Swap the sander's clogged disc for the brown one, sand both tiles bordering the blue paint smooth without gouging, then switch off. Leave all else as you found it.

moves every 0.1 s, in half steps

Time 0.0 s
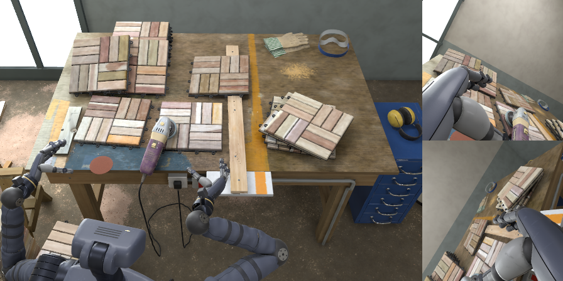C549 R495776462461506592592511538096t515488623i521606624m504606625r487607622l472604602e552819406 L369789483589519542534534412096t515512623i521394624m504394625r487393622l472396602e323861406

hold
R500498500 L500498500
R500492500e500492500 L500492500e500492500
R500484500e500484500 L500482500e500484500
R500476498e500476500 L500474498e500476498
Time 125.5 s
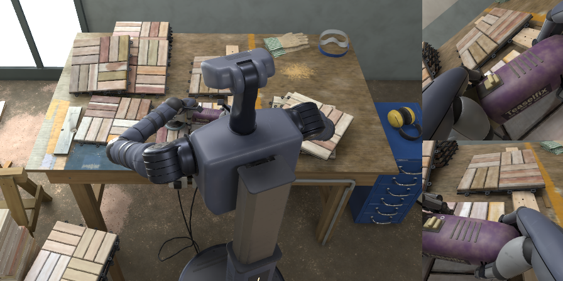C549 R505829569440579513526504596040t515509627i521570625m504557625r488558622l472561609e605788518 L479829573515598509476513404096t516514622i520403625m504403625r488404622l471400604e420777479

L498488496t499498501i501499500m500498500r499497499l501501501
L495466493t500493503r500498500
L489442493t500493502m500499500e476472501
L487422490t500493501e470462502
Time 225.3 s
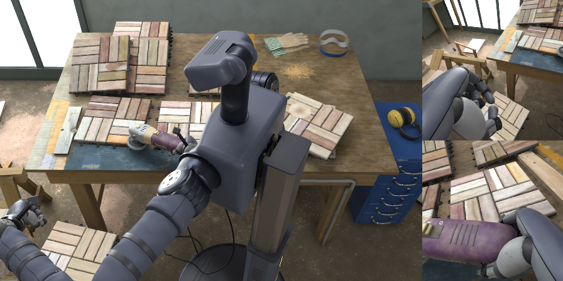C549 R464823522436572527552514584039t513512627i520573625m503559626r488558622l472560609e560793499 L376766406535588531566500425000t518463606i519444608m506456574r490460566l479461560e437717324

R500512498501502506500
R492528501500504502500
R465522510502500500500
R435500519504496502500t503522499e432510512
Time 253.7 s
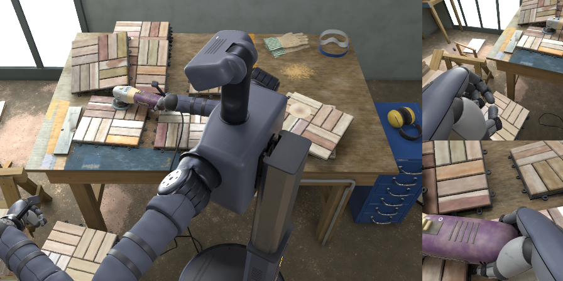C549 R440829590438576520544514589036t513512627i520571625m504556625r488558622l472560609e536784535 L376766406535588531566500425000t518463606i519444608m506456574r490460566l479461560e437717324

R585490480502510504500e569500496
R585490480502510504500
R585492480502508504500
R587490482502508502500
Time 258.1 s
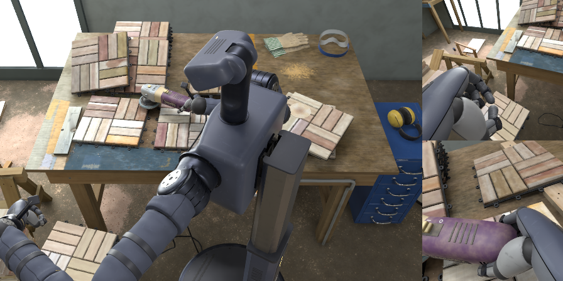C549 R469823584437573527553514584037t512513627i519572625m504557626r488558622l473561609e564781532 L376766406535588531566500425000t518463606i519444608m506456574r490460566l479461560e437717324

R501510494503498506500
R495526493502498504500
R466520500500496502500
R434498512502494502500
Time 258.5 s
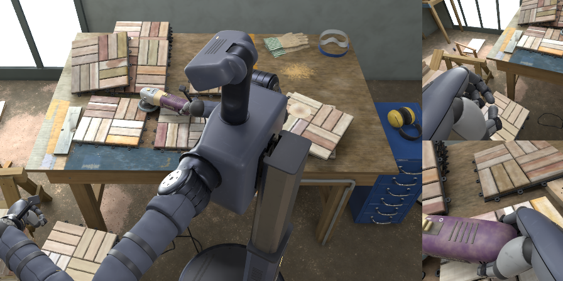C549 R465828584438574525552515584037t514513627i519572625m504557626r488558622l473561609e560783531 L376766406535588531566500425000t518463606i519444608m506456574r490460566l479461560e437717324

R423496517504492502500e423508519
R423496517504492504500
R427496520504494504500t502522498
R425492517502494504500
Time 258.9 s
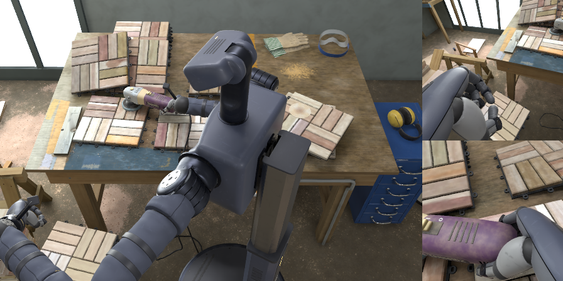C549 R447829588437574521546514587037t514512627i520571625m504557625r488558622l473560609e543785534 L376766406535588531567500425000t518463606i519444608m506456574r490460566l479461560e437717324

R425490517502494504500
R423492517504494504500e418492515
R423492519504494502500e416486514
R423492519502494502500e414484508
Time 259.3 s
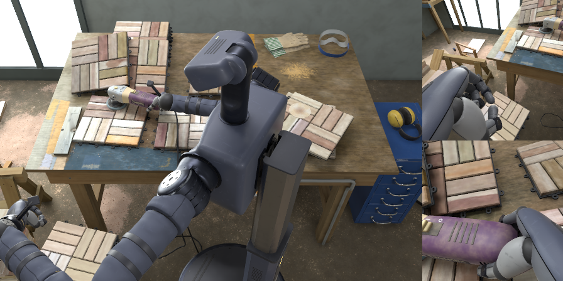C549 R430829592436575518542514589036t513513627i520571625m504556625r488558622l472560609e526783536 L376766406535588531566500425000t518463606i519444608m506456574r490460566l479461560e437717324

R423492517502494504500t505522499e413482506
R423492517504494504500e413476504
R421490517504492504500e409468503
R422492515502492504500t502521499e405460501
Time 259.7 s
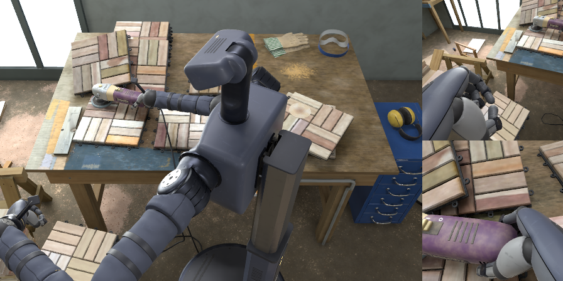C549 R412829596435575516538514591037t514513627i520571625m504557625r488558622l472560609e507777536 L376766406535588531566500425000t518463606i519444608m506456574r490460566l479461560e437716324

R427490518502492504500e403454499
R430492514502492504500e400442494
R471490509e452474500 Le500506500
R525490491502502504500e535534510
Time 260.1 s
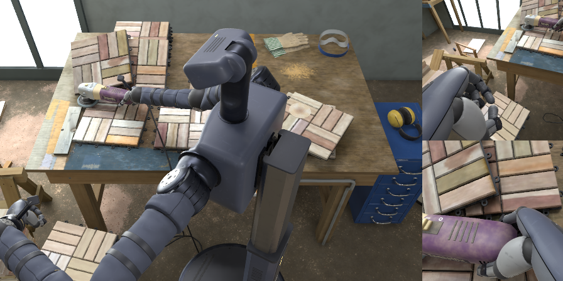C549 R398829599434574512533514593037t512513627i520571625m504557625r488558622l472560609e489766534 L376766406535588531566500425000t518463606i519444608m506456574r490460566l479461560e437716324

R572492486502508504500e587566516
R587490480502506504500e597564511
R587490478502506504500e594552509
R583492478502506504500e588540506
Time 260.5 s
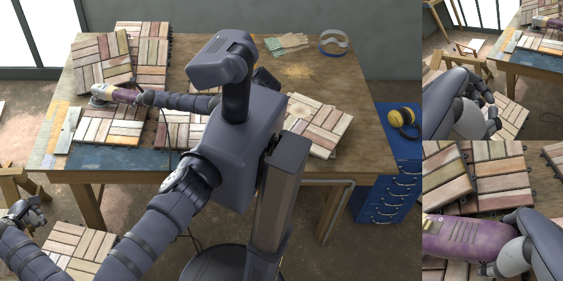C549 R415829596435575516539514591037t513513627i520572625m504557625r488558622l472560609e510778536 L377765406535588531566500425000t518463606i519444608m506456574r490460566l479461560e437718324

R579492477502506504500e582532502
R581490477502506504500e579526499
R583490480502508504500e577520497
R585492480504508504500
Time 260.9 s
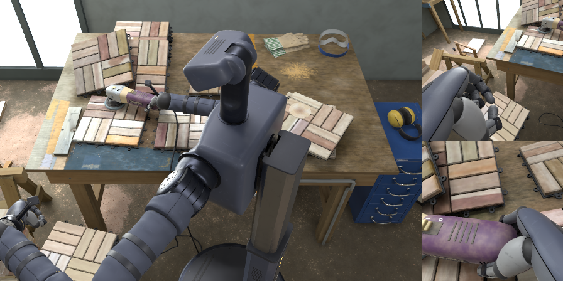C549 R432829591436575518543515589037t512513627i520571625m504557625r488558622l472560609e528783536 L376766406535588531566500425000t518463606i519444608m506456574r490460566l479461560e437718324

R587492482504508504500t505522499
R585492482504508504500
R581490479502508504500e569496496
R583490480502508502500e569492498
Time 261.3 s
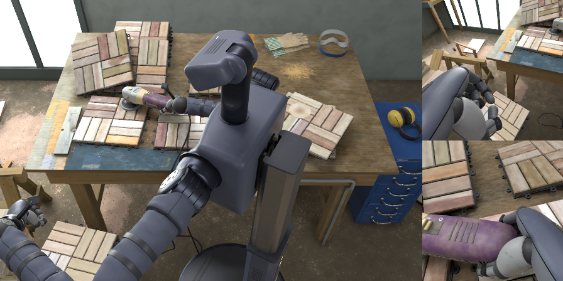C549 R450829587437575522548515587037t513513627i520572625m504557625r488558622l472560609e546784534 L376766406535588531566500425000t518463606i519444608m506456574r490460566l479461560e437718324

R583490480504506502500
R587492480504508504500
R566492488
R504492502
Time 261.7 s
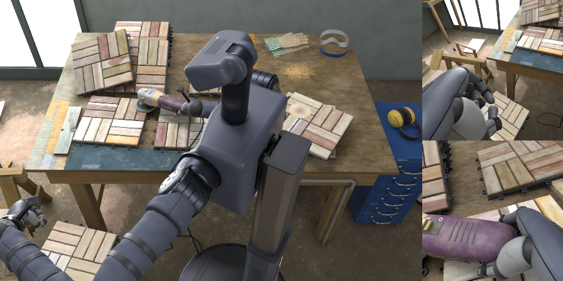C549 R466829583438574524551515585037t513513627i520572625m504557625r488558622l472560609e561782531 L376766406535588531566500425000t518463606i519444608m506456574r490460566l479461560e437718324

R444490514504498502500e442508515
R417492519504494502500e423508521
R420492517502492504500e422508513
R426490515502494504500e422506509
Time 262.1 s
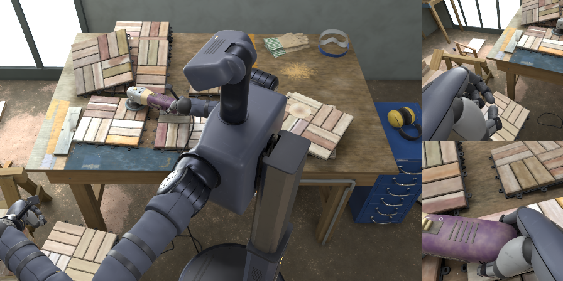C549 R451829587437575522548515586037t513513627i520572625m504557625r488558622l472560609e547784534 L376766406535588531567500425000t518463606i519444608m506456574r490460566l479461560e437718324

R426490513504492504500
R426492515504492504500
R423492517504494504500
R420490517504494504500
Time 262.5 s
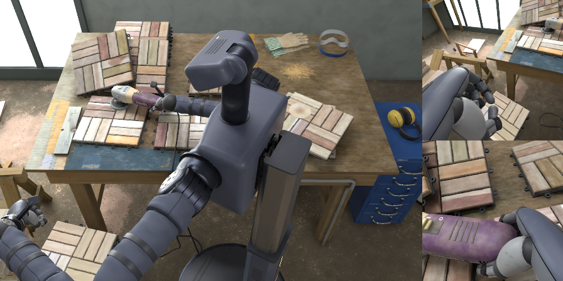C549 R433829591436574519544515589037t513513627i520572625m504557625r488558622l473560609e530784535 L376766406535588531566500425000t518463606i519444608m506456574r490460566l479461560e437718324

R420490515504492502500
R420490515502492504500e414476512
R422490515502492504500e414468510
R421492517504490504500e411466504
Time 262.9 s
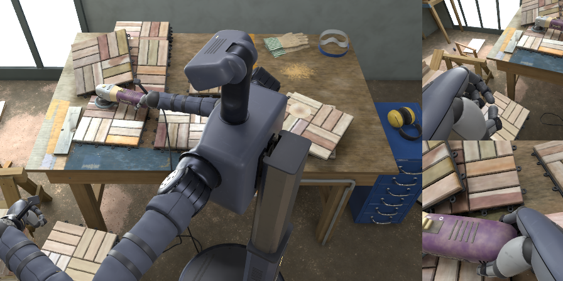C549 R415829594436575516540514591037t514513627i520572625m504558625r488558622l473560609e511779536 L376766406535588531566500425000t518463606i519444608m506456574r490460566l479461560e437717324

R421492517504490504500e407462501
R424492515502492504500e403452499
R436490513502494504500e410448495
R486492496e480496500
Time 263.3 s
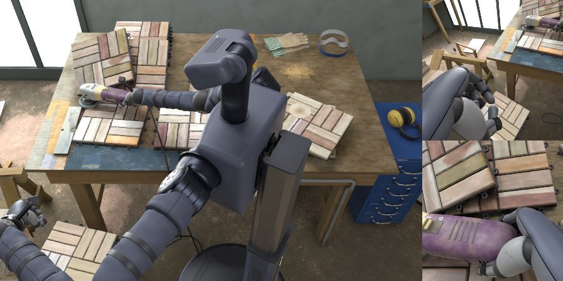C549 R398829598434574513534514593037t514513627i520572625m504557625r488558622l472560609e491767534 L376766406535588531567500425000t518463606i519444608m506456574r490460566l479461560e437717324

R544490483504504504500e557548509
R576492471502506504500e594568509
R585490466502506504500e594558505
R581492463501504506500t501520498e590548503
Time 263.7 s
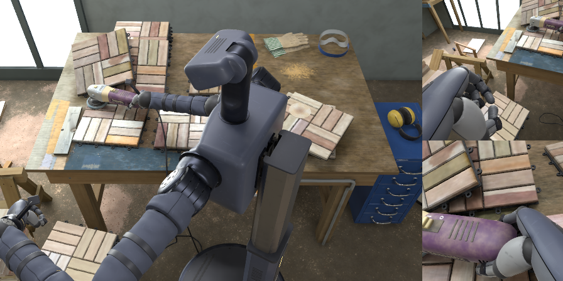C549 R411829593435575516538513591037t514513627i520572625m504557625r488558622l473560609e507778534 L377766407535588531566500425000t518463606i519444608m506456574r490460566l479461560e437717324

R583492465504506504500e587540500
R583490465504508504500
R583490465502506504500
R582492467504506504500
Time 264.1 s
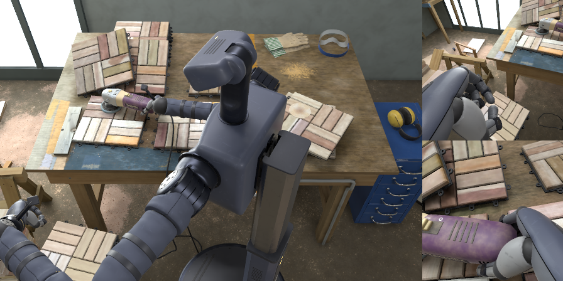C549 R428829585436575519542513590036t513513627i520571625m504556625r488558622l472560609e526785533 L376766406535588531566500425000t518463606i519444608m506456574r490460566l479461560e437718324

R582492469504508504500
R582492469504508504500e569506492
R580492467504508504500e569502492
R582492467504508504500
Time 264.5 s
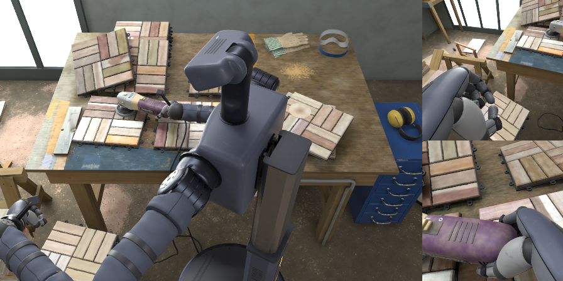C549 R446829578437574522546513588036t513513627i520571625m504556625r488558622l472560609e543786531 L376766406535588531566500425000t518463606i519444608m506456574r490460566l479461560e437718324

R582492467504508504500
R582492469504508502500
R582492469504508502500e564488487
R563480477505508507500
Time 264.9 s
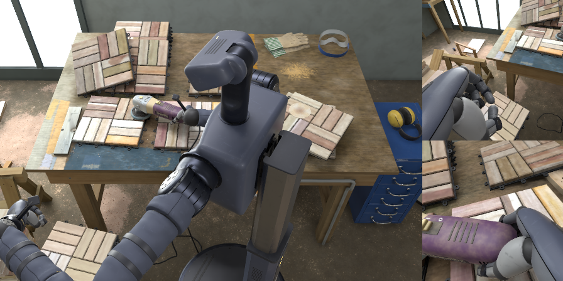C549 R463829571438574525551514585036t513513627i520571625m504556625r488558622l472560609e559785527 L376766406535588531566500425000t518463606i519444608m506456574r490460566l479461560e437718324

R533460490509504513500
R510456499508502515500t505522499
R500468502
R502482500
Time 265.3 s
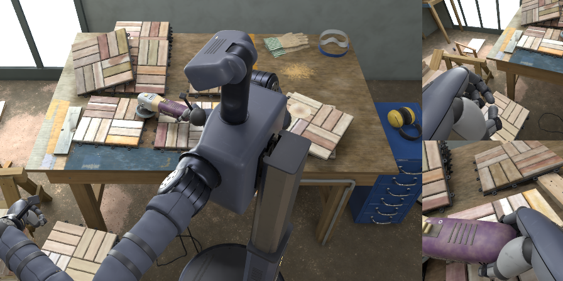C549 R467824570436571528552514584037t512513627i519572625m504557625r488558622l472560609e564784526 L376766406535588531566500425000t518463606i519444608m506456574r490460566l479461560e437718324

hold
hold
hold
hold
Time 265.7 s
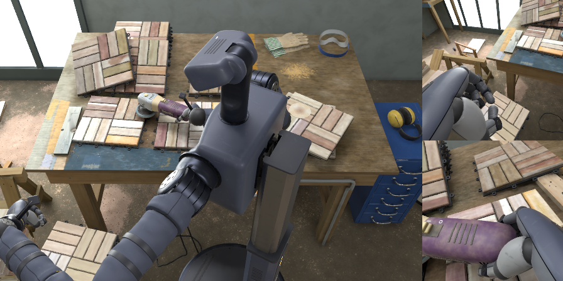C549 R467824570436572528552514584037t512513627i519572625m504557625r488558622l473560609e564784526 L376766406535588531566500425000t518463606i519444608m506456574r490460566l479461560e437718324

Rt507521499
hold
hold
hold
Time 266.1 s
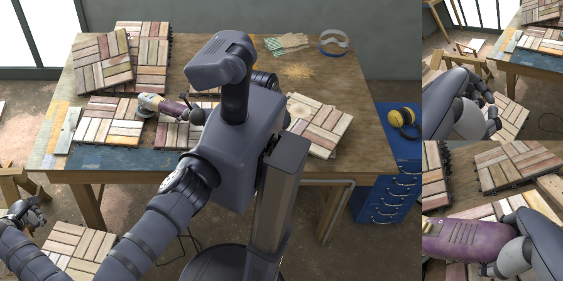C549 R467824570436572528552514584037t512513627i519572625m504557625r488558622l473560609e564784526 L376766406535588531566500425000t518463606i519444608m506456574r490460566l479461560e437718324

hold
hold
hold
Rt508522499
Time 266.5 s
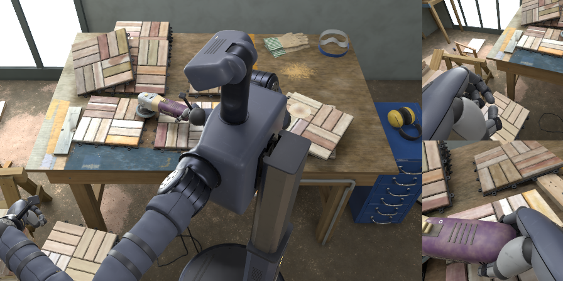C549 R467824570436572528552514584037t512513627i519572625m504557625r488558622l473560609e564784526 L376766406535588531566500425000t518463606i519444608m506456574r490460566l479461560e437718324

hold
hold
hold
hold
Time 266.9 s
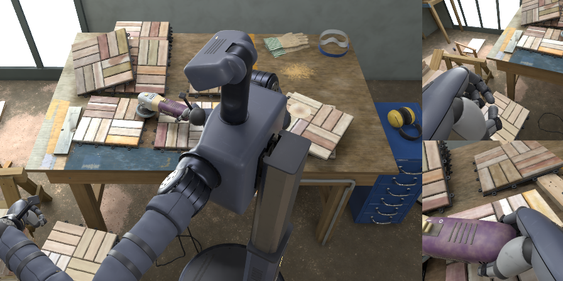C549 R467824570436572528552514584037t513513627i519572625m504557625r488558622l473561609e564784526 L376766406535588531566500425000t518463606i519444608m506456574r490460566l479461560e437718324

hold
hold
hold
hold
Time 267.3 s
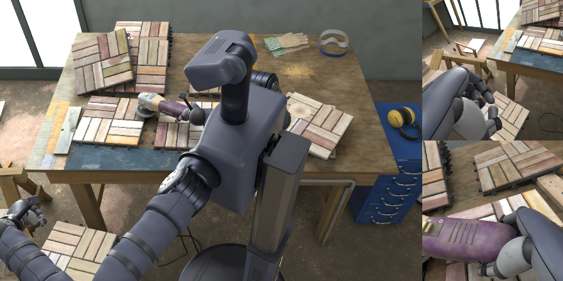C549 R467824570436572528552514584037t513513627i519572625m504557625r488558622l473561609e564784526 L376766406535588531566500425000t518463606i519444608m506456574r490460566l479461560e437718324

hold
hold
hold
hold
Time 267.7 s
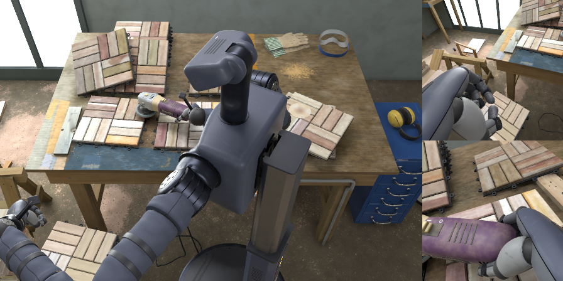C549 R467824570436572528552514584037t513513627i519572625m504557625r488558622l473561609e564784526 L376766406535588531566500425000t518463606i519444608m506456574r490460566l479461560e437718324

hold
hold
hold
Rt509521498
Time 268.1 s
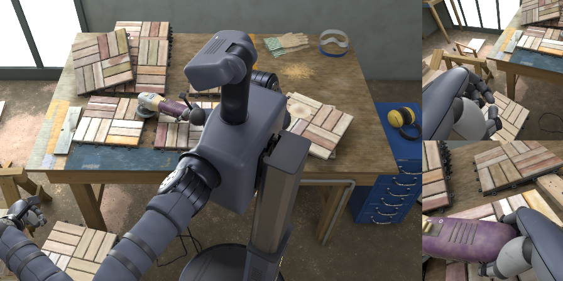C549 R467824570436572528552514584037t513513627i519572625m504557625r488558622l473561609e564784526 L376766406535588531566500425000t518463606i519444608m506456574r490460566l479461560e437718324

hold
hold
hold
hold
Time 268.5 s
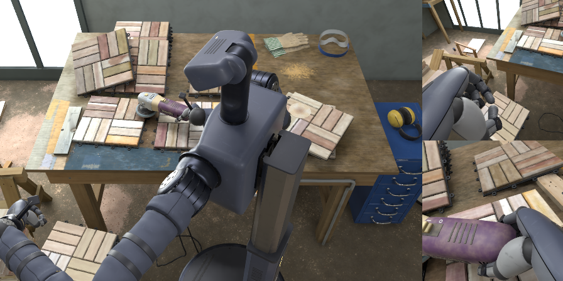C549 R467824570436572528552514584037t513513627i519572625m504557625r488558622l473561609e564784526 L376766406535588531566500425000t518463606i519444608m506456574r490460566l479461560e437718324

hold
hold
hold
hold
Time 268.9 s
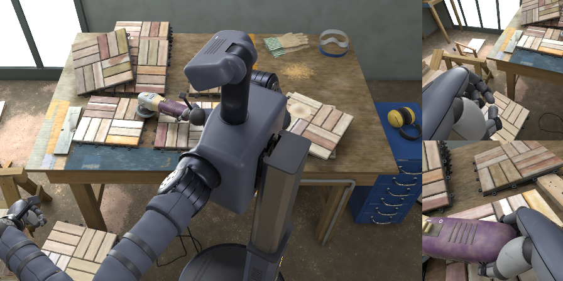C549 R467824570436572528552514584037t513513627i519572625m504557625r488558622l473561609e564784526 L376766406535588531566500425000t518463606i519444608m506456574r490460566l479461560e437718324

hold
hold
hold
hold
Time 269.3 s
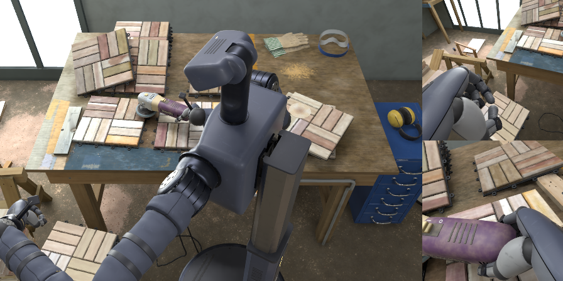C549 R467824570436572528552514584037t513513627i519572625m504557625r488558622l473561609e564784526 L376766406535588531566500425000t518463606i519444608m506456574r490460566l479461560e437718324

hold
R500512496505498507500
R494528497504496502500
R468522500502496500500
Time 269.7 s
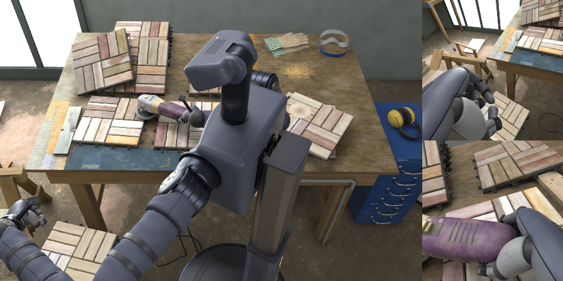C549 R466828570437573527552513585037t514513627i519572625m504557625r488558622l473561609e563785525 L376766406535588531566500425000t518463606i519444608m506456574r490460566l479461560e437718324

R435500508502494502500t502521499e436514513
R422496509502492504500
R420494509504492504500
R422496509504494502500
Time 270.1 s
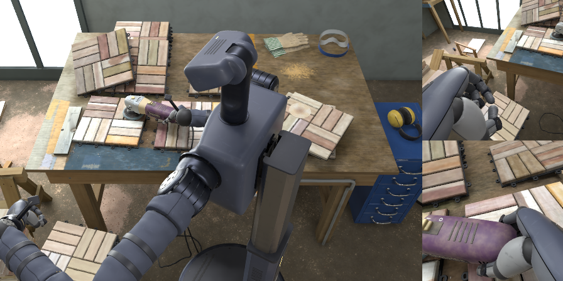C549 R450829572436574523547514587037t514513627i519572625m504557625r488558622l472560609e548788527 L376766406535588531566500425000t518463606i519444608m506456574r490460566l479461560e437718324

R422494509504494504500
R422494509504492504500e422496511
R420492509504492502500e422492515
R420492509504492502500e420492509
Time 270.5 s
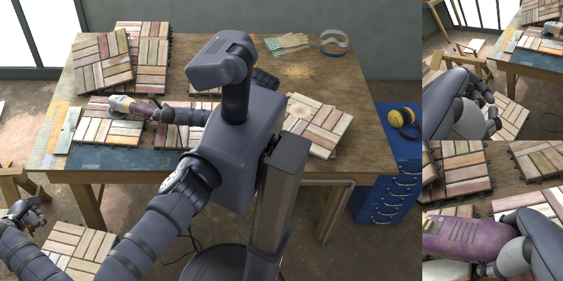C549 R432829574435573521544513589037t514513627i519572625m504557625r488558622l472560609e531788529 L376766406535588531566500425000t518463606i519444608m506456574r490460566l479461560e437718324

R420494509504490504500e421492503
R420492511504490504500
R422492509504492502500
R420492509502492502500
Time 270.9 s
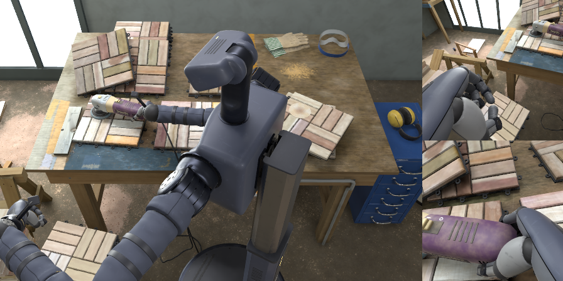C549 R414829577434573518539513591037t514513627i519572625m504557625r488558622l472560609e515785528 L376766406535588531566500425000t518463606i519444608m506456574r490460566l479461560e437718324

R418492511502492504500
R420492511504492502500
R431492508504492502500
R489490495502498504500e483492506
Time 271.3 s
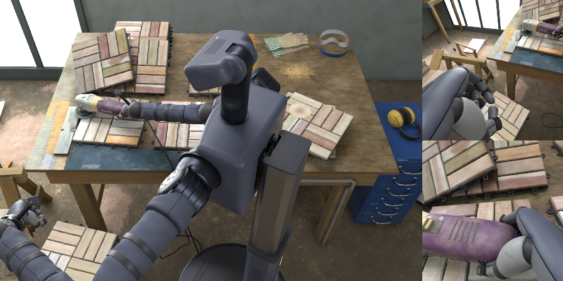C549 R397829579434573514534513593037t514513627i519572625m504557625r488558622l472560609e497777527 L376766406535588531566500425000t518463606i519444608m506456574r490460566l479461560e437718324

R555490480502504504500e553528510
R589492476504506504500e586546508
R591492476504506504500e582542504
R585494476502506504500e579534499
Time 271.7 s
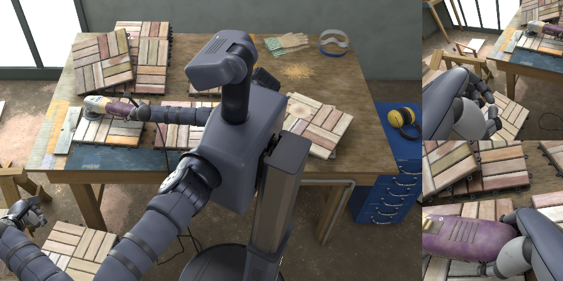C549 R411829575434573517538513592037t514513627i519572625m504557625r488558622l472560609e512784528 L377766406535588531566500425000t518463606i519444608m506456574r490460566l479461560e437718324

R581494475502506504500
R581494475504506504500
R583494476504506504500
R585492476502506504500
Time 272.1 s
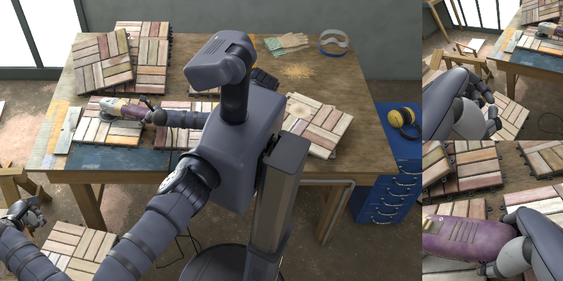C549 R428829570435573520542513590037t514513627i519572625m504557625r488558622l472560609e529789526 L376766406535588531566500425000t518463606i519444608m506456574r490460566l479461560e437718324

R585492476502506502500e569506496
R583492476504508502500e569500498
R583492476504506504500e571498492
R583494476504506504500e572496488
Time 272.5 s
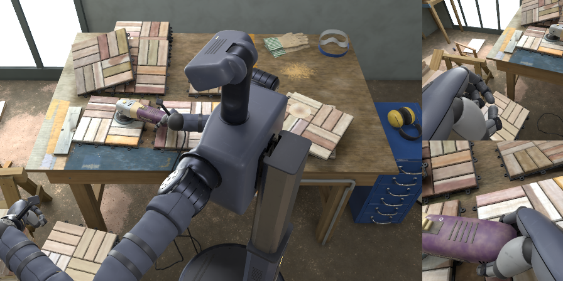C549 R446829565436574523547514587037t514513627i519572625m504557625r488558622l472560609e545789525 L376766406535588531566500425000t518463606i519444608m506456574r490460566l479461560e437718324

R585494476504506504500
R585492478504506504500
R573492480504506502500
R513492491504502502500
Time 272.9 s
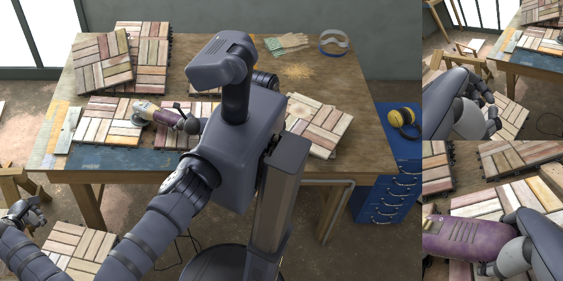C549 R463829560437573526551514585037t514513627i519572625m504557625r488558622l472560609e560787521 L376765406535588531566500425000t518463606i519444608m506456574r490460566l479461560e437718324

R451492504504496502500e450508510
R420492511504492502500
R418492513504492502500
R422492511504492502500
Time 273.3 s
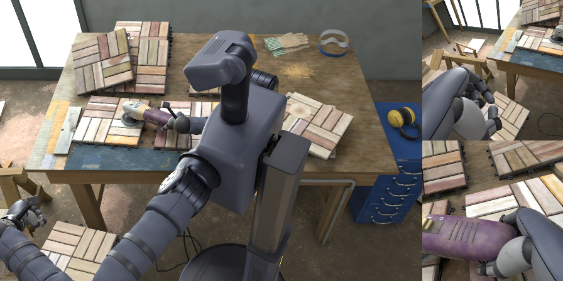C549 R449829562437574524548513587037t514513627i519573625m504558626r488558622l472560609e547790523 L376766406535588531567500425000t518463606i519444608m506456574r490460566l479461560e437718324

R424492509504492504500e424502511
R422494511504492504500
R420492513504492504500
R420492511504490502500
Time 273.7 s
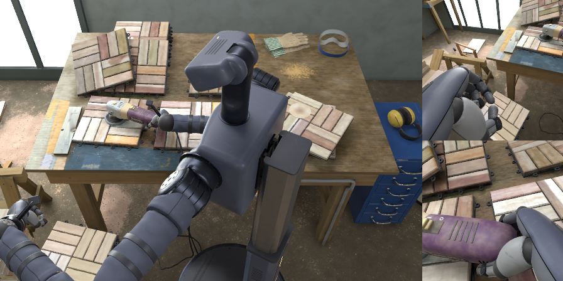C549 R431829564435573521544513589037t514513627i519573625m504558626r488558622l472560609e531790524 L376766406535588531566500425000t518463606i519444608m506456574r490460566l479461560e437718324

R420492509504490502500
R420492511504492504500
R422492511502492504500e418478511
R420492511502492502500e418472511
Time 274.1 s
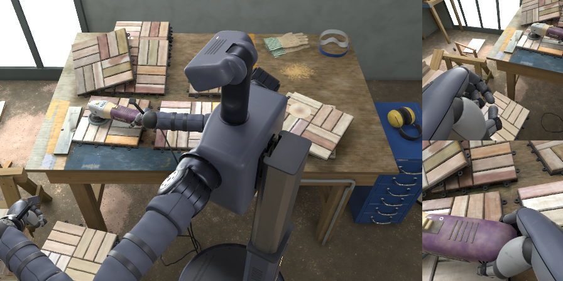C549 R413829567434573517538513591037t514513627i519573625m504558626r488558622l472560609e515787525 L376766406535588531566500425000t518463606i519444608m506456574r490460566l479461560e437718324

R420492513504492502500e417470502
R420492511504492504500e416468498
R433490506502492504500e426468497
R491490493502498504500e486498498
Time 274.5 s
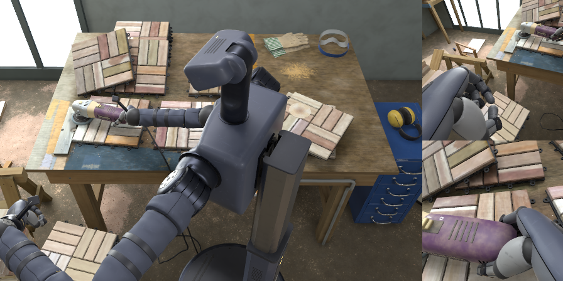C549 R396829569434574514534513593037t514513627i519573625m504558626r488558622l472560609e497779524 L376766406535588531566500425000t518463606i519444608m506456574r490460566l479461560e437717324

R553492478504504504500e550534502
R588494474504506504500e578546501
R590492472502506504500e579540497
R586492472502506504500
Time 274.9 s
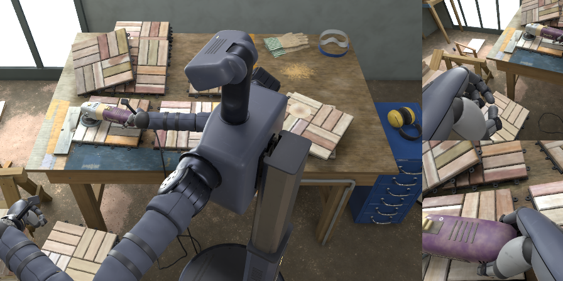C549 R410829564434574516538513592037t514513627i519573625m504558626r488558622l472560609e511786524 L376765406535588531566500425000t518463606i519444608m506456574r490460566l479461560e437718324

R582492471504506504500
R582492471504506504500
R584492472504506504500
R586492472504508504500e569510494
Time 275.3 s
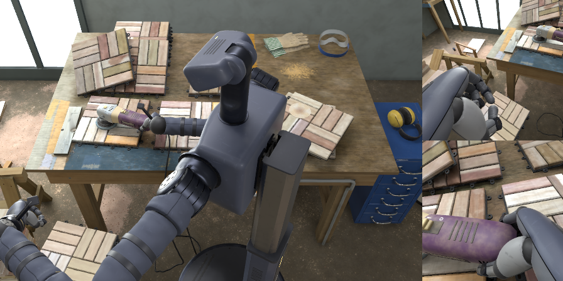C549 R427829558435573519542513590037t514513627i519573625m504558626r488558622l472560609e528791521 L376766406535588531566500425000t518463606i519444608m506456574r490460566l479461560e437718324

R584492474504508504500
R584494474504506504500
R584494474504506502500
R584492472504506502500e566496490
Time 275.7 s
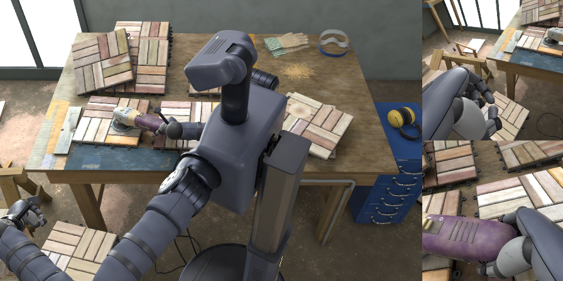C549 R445829553436574523546513588037t514513627i519573625m504558626r488558622l472560609e544792518 L376766406535588531566500425000t518463606i519444608m506456574r490460566l479461560e437718324

R584492472504508504500e565492492
R584494474504508504500
R579490477504506504500
R552470486507504509500
